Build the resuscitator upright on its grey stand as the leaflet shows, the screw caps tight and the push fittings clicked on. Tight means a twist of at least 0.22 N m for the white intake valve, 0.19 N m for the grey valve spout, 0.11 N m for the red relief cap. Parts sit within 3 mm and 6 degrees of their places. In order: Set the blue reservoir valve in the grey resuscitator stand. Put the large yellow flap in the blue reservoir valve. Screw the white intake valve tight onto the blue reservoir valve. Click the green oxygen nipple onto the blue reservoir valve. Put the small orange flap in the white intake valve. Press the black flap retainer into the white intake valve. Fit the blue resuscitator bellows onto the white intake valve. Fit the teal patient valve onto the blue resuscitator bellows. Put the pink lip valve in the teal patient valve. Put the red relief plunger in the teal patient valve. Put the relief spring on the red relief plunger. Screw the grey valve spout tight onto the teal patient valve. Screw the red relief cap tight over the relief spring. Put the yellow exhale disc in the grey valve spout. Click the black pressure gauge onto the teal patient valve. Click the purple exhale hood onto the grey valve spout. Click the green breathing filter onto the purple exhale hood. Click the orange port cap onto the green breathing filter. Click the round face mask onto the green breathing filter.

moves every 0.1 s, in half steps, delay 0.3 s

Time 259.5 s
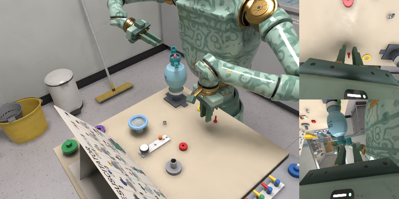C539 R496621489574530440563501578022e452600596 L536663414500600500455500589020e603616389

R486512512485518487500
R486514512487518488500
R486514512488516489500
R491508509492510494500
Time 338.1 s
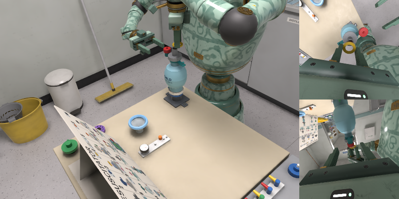C539 R495627489559504419581500559066e475619605 L514611463500600500521500598038e547570401

L503510500
L500514500
L500518500
L502518501
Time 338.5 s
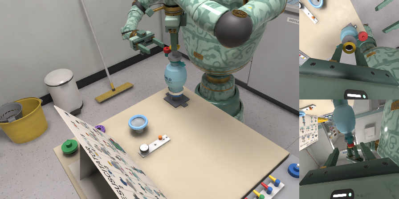C539 R495627489559504419581500559066e475619605 L513614463500600500521500598038e546572401

L502518501
L502518501
L500518500
L500512500
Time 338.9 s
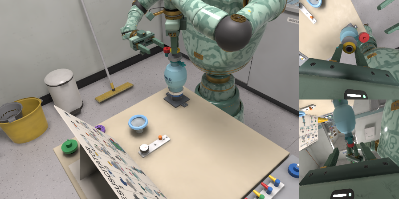C539 R495627489559504419581500559066e475619605 L513617463500600500521500598038e546575401

L501508498
hold
hold
hold
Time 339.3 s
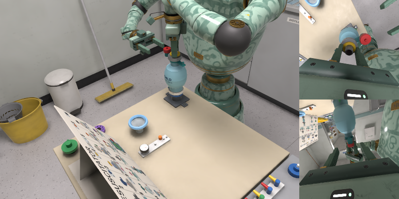C539 R495627489559504419581500559066e475619605 L513621463500600500521500598038e547578401

L502500501500500500510
L502500501500500500508
hold
hold
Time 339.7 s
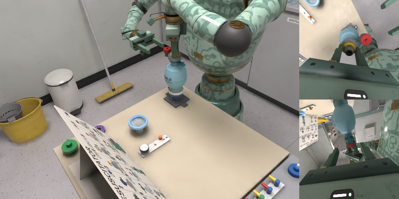C539 R495627489559504419581500559066e475619605 L513621463500600500521500598038e547578401

R491502491509500504500 L500492500
R473506476525502516500 L500482500
R452516457542504531500e434458455 L496460492500492500500
R433532446558506540500e423456426 L489432477500480500500
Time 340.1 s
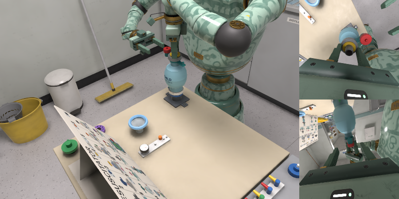C539 R494627488559509419581499559066e474618604 L513620463500600500521500598046e547577401

R419544438569508545500e421456398 L480434453500464500503
R408554436575510550500 L464466427500442500500
R405558436576512548500 L458514412500430500500
R405560441577512547500 L456554411500430500500
